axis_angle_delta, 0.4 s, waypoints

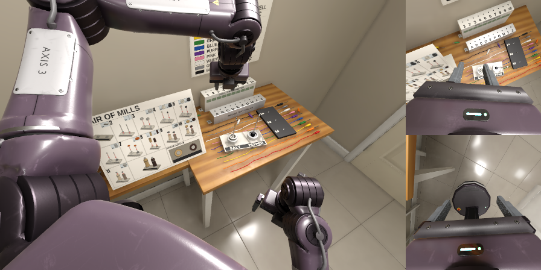R 371 -59 90, 0 0 -100, 0 -100 0, 110. L 606 264 325, 45 28 -85, 52 -85 0, 45. Base. Head 33 49. Camera 122 39 676, 54 36 -76, 55 -84 0

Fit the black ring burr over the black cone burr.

right position: 0.0 0.2 0.0; rotation: -0.99 -0.12 0.00 0.2
left position: 0.0 0.3 -0.1; rotation: -0.97 -0.13 -0.20 0.2
base: -3.2 6.3 11.5
